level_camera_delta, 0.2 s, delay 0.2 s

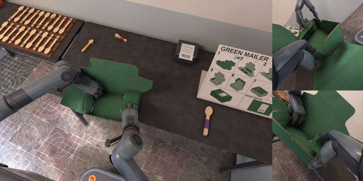R -35 798 285, 0 95 31, -3 -31 95, 79, tips 17 -2 124, 28 93 126, 6 94 126, -16 89 123. L -213 852 425, 10 99 9, -93 6 35, 0, tips 17 -38 122, 24 -53 125, 6 -51 124, -13 -49 120. Base. Camera 1659, 0 88 47, 100 0 0

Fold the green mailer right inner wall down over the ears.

R516509496489473500517t500489497i501513497m500520496r498526496 L500512500498500501500t502484494i499511496m500504498r500501500 B500500500
